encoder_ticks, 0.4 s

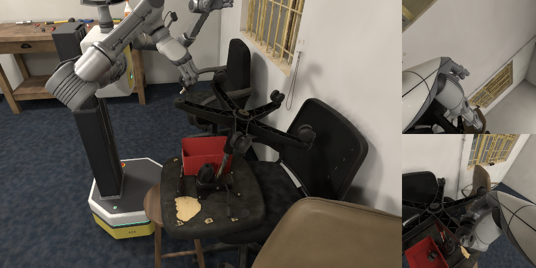R joints -35 99 77 124 -93 104 -83, 381 -436 1187, 27 20 -94, 47 -88 -6, 42, tips 14 22 134, 25 79 135, 6 80 136, -11 80 131. L joints 55 38 -6 105 -93 47 -109, 574 39 1349, -14 -99 2, -97 14 -21, 104, tips 9 10 133, 25 -112 135, 7 -113 135, -11 -113 131. Torso joints 669. Camera 304 -1291 1545, 11 81 -58, 99 -14 0
1650,3175,2922,3460,991,3236,1107,42,14,22,134,25,79,135,6,80,136,-11,80,131,2675,2480,1985,3238,989,2584,803,104,9,10,133,25,-112,135,7,-113,135,-11,-113,131,669

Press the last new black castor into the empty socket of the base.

1645,3158,2908,3476,978,3222,1106,27,15,61,120,24,58,129,6,67,131,-10,73,130,2675,2480,1985,3238,989,2584,803,104,9,10,133,25,-112,135,7,-113,135,-11,-113,131,669
